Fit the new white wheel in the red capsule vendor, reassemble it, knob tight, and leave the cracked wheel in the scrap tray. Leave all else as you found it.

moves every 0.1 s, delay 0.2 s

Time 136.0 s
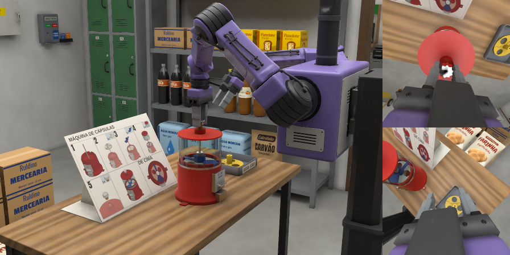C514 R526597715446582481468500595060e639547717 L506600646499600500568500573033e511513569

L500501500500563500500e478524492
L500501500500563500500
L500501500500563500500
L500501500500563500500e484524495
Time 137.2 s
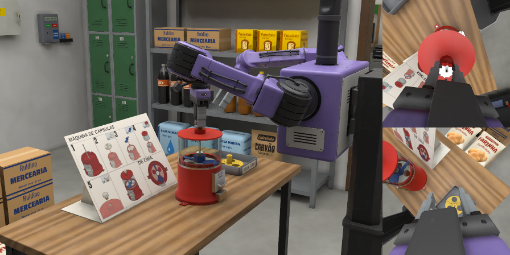C514 R526597715445582481468500595060e639546717 L506600646500600500516500401033e495535563

L500501500500563500500
L500501500500563500500e495524502
L500501500500562500500
L500501500500559500500e497523503
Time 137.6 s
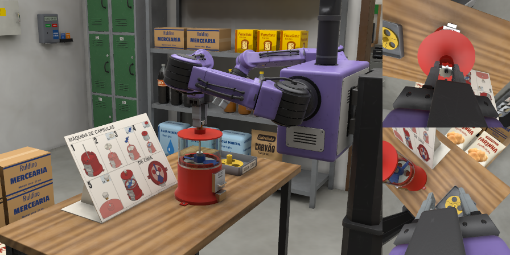C514 R526597715446582481468500595060e639547717 L506600646500600500435500424033e492545563

L500501500500541500500
L500501500500521500500
hold
hold
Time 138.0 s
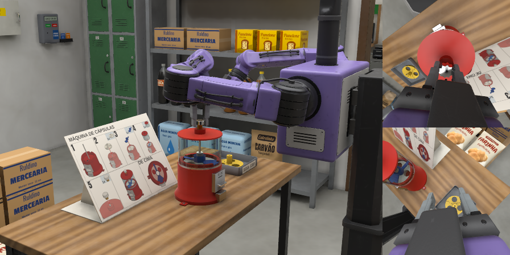C514 R526597715446582481468500595060e639547717 L506600646500600500403500477033e491551564

hold
L500501500500500500514
hold
hold
